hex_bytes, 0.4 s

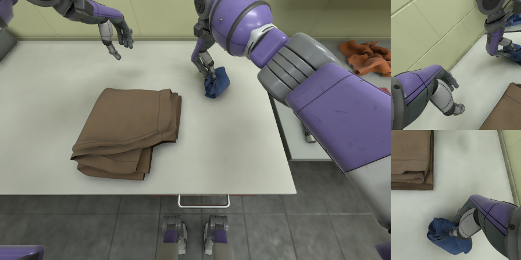R 54 402 439, 46 81 -35, -65 58 49, 5, tips 15 31 125, 22 50 126, 3 50 126, -13 49 122. L -218 289 429, 0 100 0, -35 0 -94, 43, tips 15 -18 124, 21 -76 125, 4 -76 125, -13 -76 121. Base. Head 0 62. Camera 1251, 0 88 47, 100 0 0

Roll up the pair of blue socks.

80087F7CC6407F97E67767D557B8A280BA2084D7FF98C82080692B7F98008008008008008008DC800800800800800800800800800800800800800800800800800
